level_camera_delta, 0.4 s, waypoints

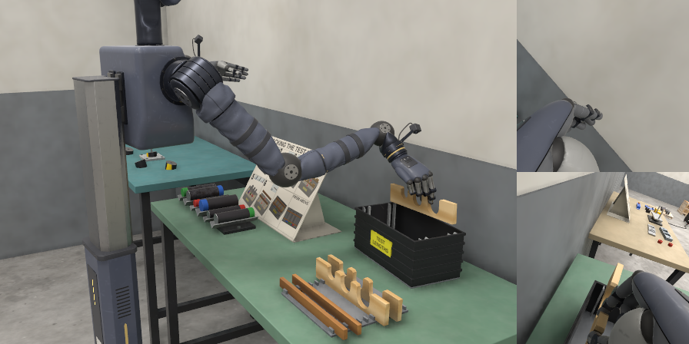R 467 440 1335, 34 94 6, 36 -7 -93, 10, tips 15 29 124, 15 63 125, 7 45 63, -10 43 56, -22 41 51. L -64 127 1958, 96 24 -17, -18 1 -98, 96, tips 15 12 123, 21 -106 124, 4 -106 125, -13 -107 122, -28 -104 102. Base. Camera 637, 0 26 97, 100 1 0

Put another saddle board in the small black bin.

R500510500500500501490t502516495i502484495m500500500r500500500l501500501 L500500500 B500500500
